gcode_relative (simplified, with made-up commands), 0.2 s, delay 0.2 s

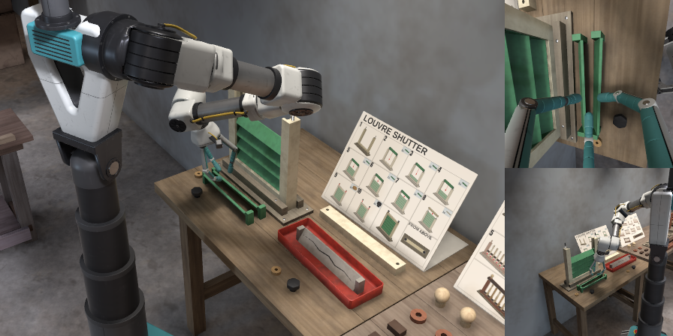R 437 -80 120, 30 -15 -94, -54 79 -30, 30, tips 0 -21 200, 20 12 199, -18 11 199. Base. Camera -870 -965 1206, 71 42 -56, 52 -86 0

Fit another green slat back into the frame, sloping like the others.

G91 G1 X-2.8 Y1.5 Z-8.0 A-2.6 B-0.5 C4.0 S18.2
M100 (thumb) 0.0 1.5 0.0
M100 (index) -2.4 -1.0 0.0
M100 (middle) 0.2 -0.6 0.0
